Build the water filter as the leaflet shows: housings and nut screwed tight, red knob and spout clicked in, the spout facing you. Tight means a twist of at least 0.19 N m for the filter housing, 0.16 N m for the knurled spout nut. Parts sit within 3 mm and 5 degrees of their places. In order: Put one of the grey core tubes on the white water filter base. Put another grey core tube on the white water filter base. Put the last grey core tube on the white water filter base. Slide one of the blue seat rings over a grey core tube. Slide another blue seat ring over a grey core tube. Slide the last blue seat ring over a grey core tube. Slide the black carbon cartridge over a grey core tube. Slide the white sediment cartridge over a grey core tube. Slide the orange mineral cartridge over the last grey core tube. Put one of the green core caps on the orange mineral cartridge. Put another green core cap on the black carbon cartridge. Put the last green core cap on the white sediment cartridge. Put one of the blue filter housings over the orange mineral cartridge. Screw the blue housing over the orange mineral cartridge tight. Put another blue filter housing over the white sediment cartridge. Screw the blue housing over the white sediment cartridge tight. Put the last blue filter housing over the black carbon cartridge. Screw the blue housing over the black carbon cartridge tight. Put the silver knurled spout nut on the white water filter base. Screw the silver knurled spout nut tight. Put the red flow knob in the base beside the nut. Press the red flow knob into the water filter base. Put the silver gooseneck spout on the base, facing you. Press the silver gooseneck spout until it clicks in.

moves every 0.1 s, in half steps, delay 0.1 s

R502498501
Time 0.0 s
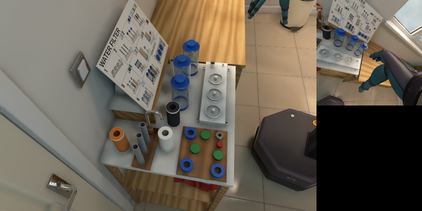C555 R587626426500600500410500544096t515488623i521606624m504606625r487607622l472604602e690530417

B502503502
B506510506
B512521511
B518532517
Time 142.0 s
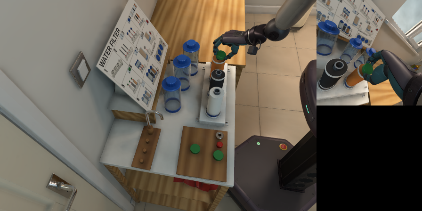C555 R552666427478596514420474554031t516526624i524572625m506572625r490543556l478542551e608540394

R495500504
R495502504497500499500
R495504504493500492500
R497504503489500485500
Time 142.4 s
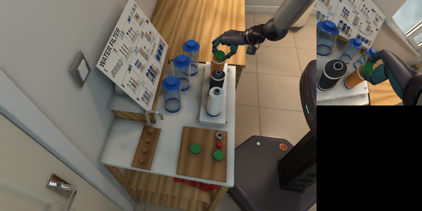C555 R551667428478596514420474554031t516526624i524572625m506572625r490543556l478542551e607540395

R497504503487500479500
R499502503487500481500
hold
hold
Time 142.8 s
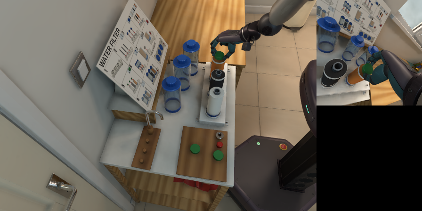C555 R551668428488599507418486555031t516526624i524572625m506572625r490543556l478542551e608539393

hold
hold
R500502500496500495500
R500506500492500488500
R500506500491500486500
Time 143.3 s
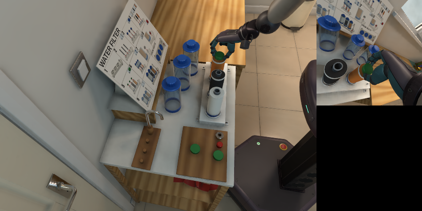C555 R551668428490599505417489555031t516526624i524572625m506572625r490543556l478542551e609539393

R502504499494500489500t501515496i499492498m500492497
R502502499496502495500t500505499i500497499m500497499
Rt500499500i500501500m500501500
Rt500497500i500503500m500503500
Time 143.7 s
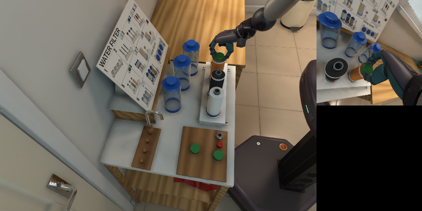C555 R551669428497600501417497556032t516525624i524572625m506572625r490543556l478542551e608539393

Rt500496500i500505500m500505500
Rt500490500i500509500m500509500r500498504l500499504
R502498499i500506500m500506500r500499504l500499503
Rt500494500i500502500m500502500r500498507l501498506
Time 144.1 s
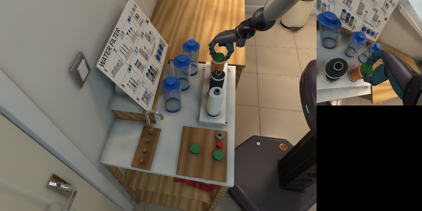C555 R551669428497600501418497556042t515520624i524577625m506577625r490543556l478541551e608539393

R502494499r500500504l500500503
R503476495r500500504l500500503
R502454487r500500502l500500502
R501446451500492500500r500500502
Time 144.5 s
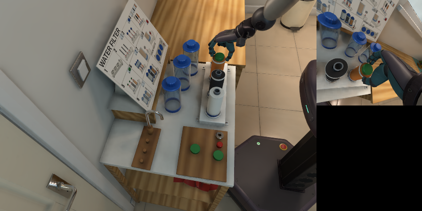C555 R551668428497600500418497556051t515514624i524579625m506580625r490541563l478540557e609538392

R499452414500482500500
R496472381501476497500r500499501l501500501
R496490367501472497500i500501500m500501500r500499501
R491504360499472498500
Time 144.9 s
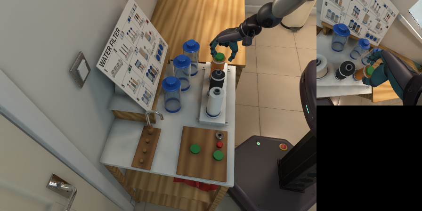C555 R551660416497600501413497550051t515514624i524579625m506579625r490541565l478540558e616534382

R487508359500472500500t500499500r500500501l500499501
R479508361499472498500
R472508364499470498500
R458508366499470498500
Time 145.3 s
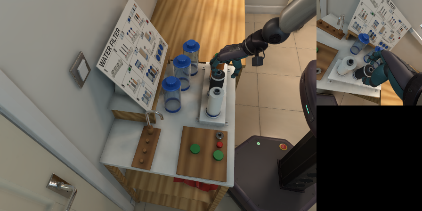C555 R549661392498600501406498535052t515514624i524580625m506580625r490540566l479539559e615532371

R448508370497470499500
R437508373498470501500
R430508378498470501500t500499500i500501500m500501500
R424514384500470500500
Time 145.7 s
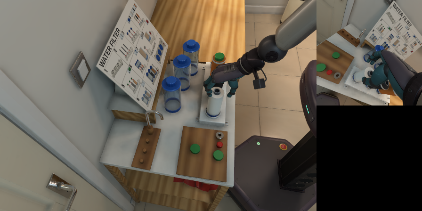C555 R540663370499600500402499518052t515513624i524580625m506580625r490540566l479539560e609533364

R420524392499470498500
R425546401499472498500
R433570413500476500500
R448598433498484501500e377570497
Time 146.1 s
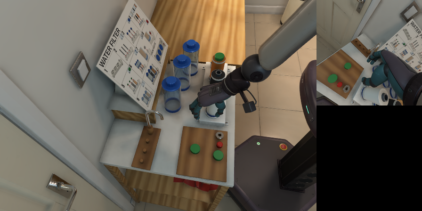C555 R527667351500600500400500501054t515513624i524581625m506581625r490540566l479539560e597538357

R463616453
R482624477
R495620491
R502600499
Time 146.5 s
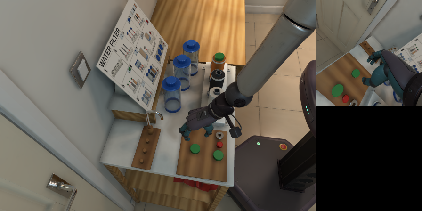C555 R519685341501600500400501493054t515513624i524581625m506581625r490540566l479539560e576551356

R503576501
R503544501
hold
R503506501
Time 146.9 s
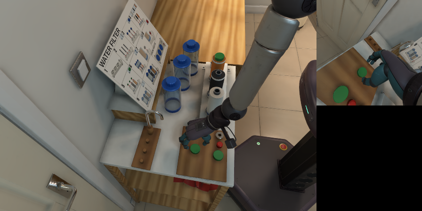C555 R519700340500600500400500494054t515513624i524581625m506581625r490540566l479539560e564563357

hold
hold
hold
hold
hold
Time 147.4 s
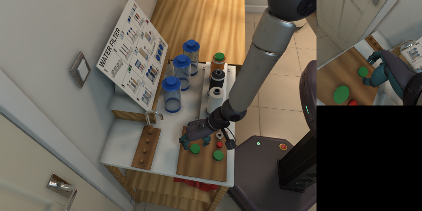C555 R519701340500600500400500494054t515513624i524581625m506581625r490540566l479539560e564564357

hold
hold
hold
R501496504
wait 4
R503518503501498502500t500504500i500498500m500499500
R504538505t500509500i499496500m500496500r500500498l500501498
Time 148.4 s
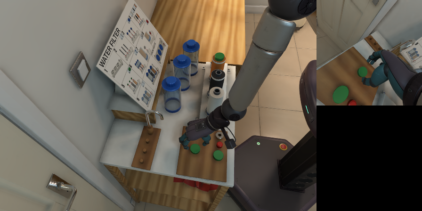C555 R519701341500600500400500494054t515513624i524581625m506581625r490540566l479539560e564563357

R504552505t500506500i499497500m500498500r500499500l501500500
R503550503500500500500t501513498i499493499m500493499r500500498l501501498
R503534503500502500500t500503500i500495500m500496500r500500501l500500501
Rt499502500m500496500l500500501
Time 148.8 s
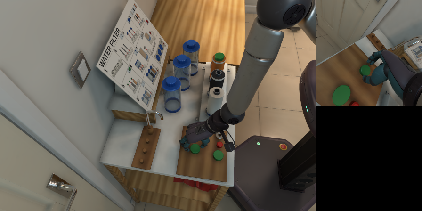C555 R519708341500600500400500493042t516521624i523577625m506578625r490540565l479539559e559570358

R503504501500500500500t499496501i501502501m500496501
hold
R503500501m500496500
Ri500501500m500495500
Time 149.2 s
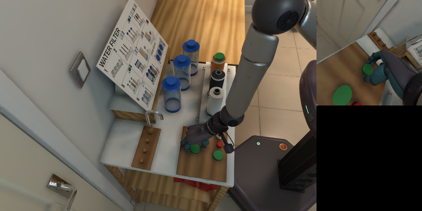C555 R519710341500600500400500493039t515521624i524576626m506572625r490540566l479539560e558572358

Rm500495500
Rt500501500i500499500m500499500
Rt501514497i499493499m500496498r500500499l500500499
Rt502524494i499488498m500492496r500500497l501500497
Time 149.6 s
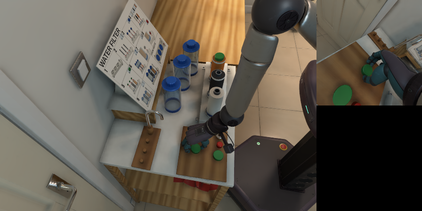C555 R519710341500600500400500493039t515519625i524577626m506569626r490540566l479539560e558572358

Rt501518496i499492498m500492497
R503494501t501517496i499493499m499488496r500500497
R503476501t501518496r500500497l501500497
R503450501t501520495i499492498m499486495
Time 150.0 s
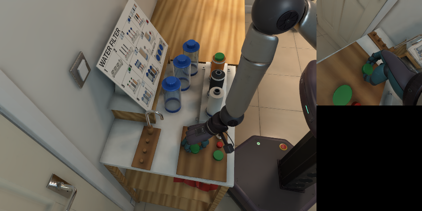C555 R519710341500600500400500493032t516524624i523571625m506570625r490540563l479539557e558572358

R502416499i499492498m500487496r500500497
R501390502t500520495r500500497l500500498
R503374509
R503370522
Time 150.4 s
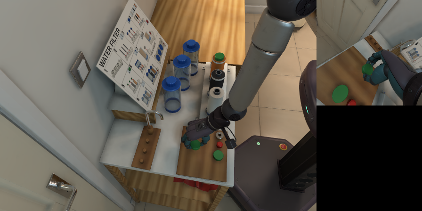C555 R519699341500600500400500493031t516524624i523571625m506570625r491540560l480539554e565562357

R504376545500502500500r499501498l500501498
R504390568501504502500
R504412596
R506432612501504504500
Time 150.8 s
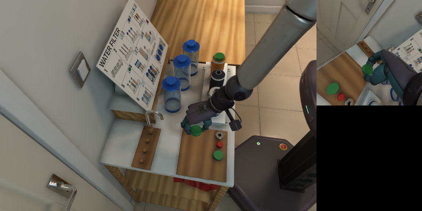C555 R519677347499600500400499494031t515524624i523571625m506570625r490541557l479540552e582546360

R512448625r500502499l500501499
R519458628499504504500
R533462626500506506500
R547464623499510511500
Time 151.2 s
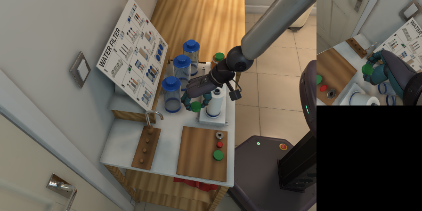C555 R520667367498600501400498496031t515524624i523571625m506570625r490542556l478541551e593540376

R566464615501516515500
R578464607500520519500
R590466599501522521500
R596470592501522521500
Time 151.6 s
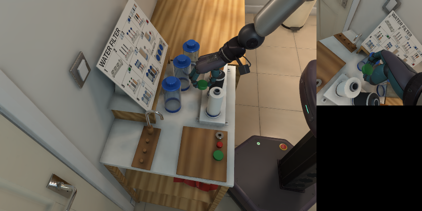C555 R529661387490599501401490503031t515524624i523571625m506570625r490542556l478541551e609538390

R593486585503522520500t500523493i500491498m500485494l500501500
R583504573501520516500t500526492i499489498m500484494e561504530
R558526548502514512500t501529490i499488497m500482493
R532538527t501526492i499490498m499484494r500501499
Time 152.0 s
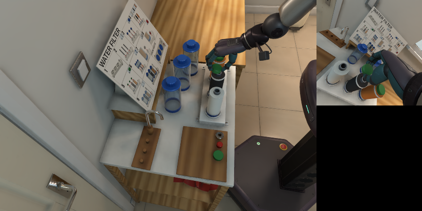C555 R544658401478597504404478516031t515524624i524570625m506570625r490542556l478542551e624536394

R512534511t501520495i499494499m499487496
hold
Rm500487495
Ri499493498
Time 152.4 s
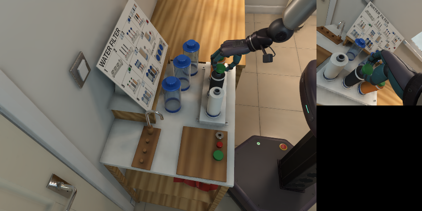C555 R548663405476597505405475519031t514524624i524570625m506570625r490543556l478542551e623540401

hold
hold
hold
hold
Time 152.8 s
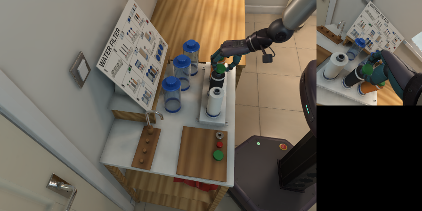C555 R548663405476597505405475519031t514524624i523570625m506569625r490543556l478542551e622540401

hold
hold
R502500499
R501500497
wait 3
R502500499
R501504497499500498500
R501508497
R501512496501502496500t502521494
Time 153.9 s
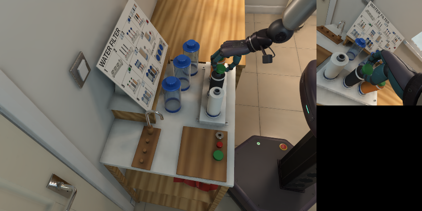C555 R548664405476597505405476519031t514524624i523570625m506569625r490543556l478542551e622540401

R499512496
R499510498
R500508500
R498504501
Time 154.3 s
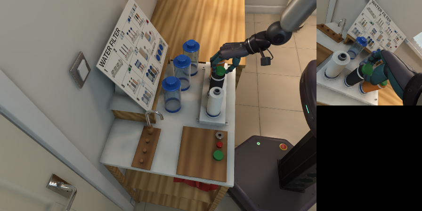C555 R548666404478597506405477519031t514524624i523570625m506569625r490543556l478542551e619540402

R496502501
R494500500
R496500501499500498500
R496502501499500490500
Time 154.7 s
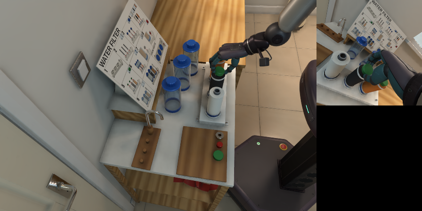C555 R547667405478597506405477519031t515524624i523570625m506569625r490543556l478542551e618541403

R496504501496500482500
R494506500496500476500
R496504499494500477500
R498502501497500484500
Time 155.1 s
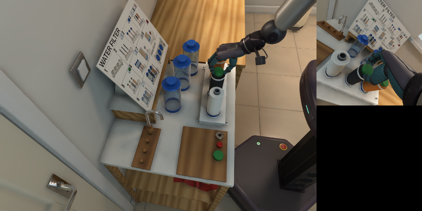C555 R546667405486599504403486520031t515524624i523570625m506569625r490543556l478542551e617540400

hold
hold
hold
R502502499497500492500
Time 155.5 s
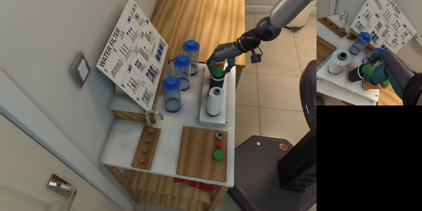C555 R546668405493600503402493520031t515524624i523570625m506569625r490543556l478542551e616539398

R499506498497500486500
R499506498497500484500
R500504500498500488500t501516496i499495499m500490497
Rt500505499i500498500m500496499
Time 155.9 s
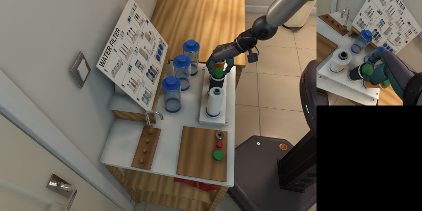C555 R546669405500600501402500520031t515524624i523570625m506569625r490543556l478542551e614539397

R503500501499502498500t500499500i500501500m500501500
Rt500497500i500503500m500503500
Rt500496500i500505500m500505500
Rt500491500i500510500m500509500r500498504l500498503
